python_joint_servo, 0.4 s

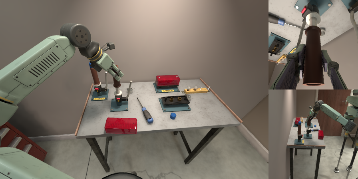R joints -63 102 64 108 65 77 8, 716 -61 1046, 28 -47 -84, 86 50 1, 31. Torso joints 606. Base. Camera 238 -23 1345, 74 -20 -65, -27 -96 0
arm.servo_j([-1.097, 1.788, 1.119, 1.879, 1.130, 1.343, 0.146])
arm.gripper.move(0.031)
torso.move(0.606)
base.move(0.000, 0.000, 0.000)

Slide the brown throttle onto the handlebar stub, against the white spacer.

arm.servo_j([-1.120, 1.724, 1.197, 1.956, 1.205, 1.276, 0.142])
arm.gripper.move(0.029)
